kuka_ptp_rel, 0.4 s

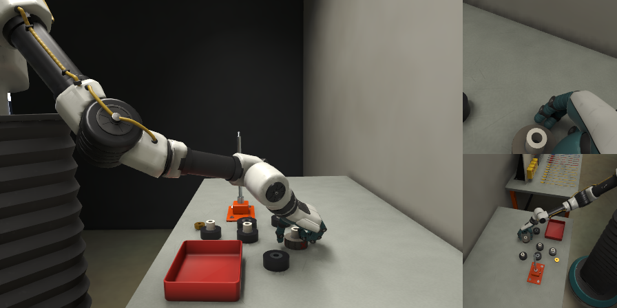R joints 13 34 57 49 -32 19, 492 -512 25, 28 36 -89, 79 -62 0, 66, tips 15 7 125, 24 87 126, 6 88 125, -10 40 66, -22 40 59. Torso joints 462. Base. Camera -146 -886 344, 73 67 -14, 67 -74 -3

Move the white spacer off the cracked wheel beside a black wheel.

PTP_REL {A1 -1.28, A2 -0.88, A3 5.13, A4 -12.92, A5 -3.93, A6 8.40}
GRIP(42.2)
SET_thumb({thumb_x -0.1, thumb_y 10.9, thumb_z 0.0})
SET_index({index_x 0.0, index_y -12.2, index_z 0.1})
SET_middle({middle_x -0.4, middle_y -14.4, middle_z 0.2})
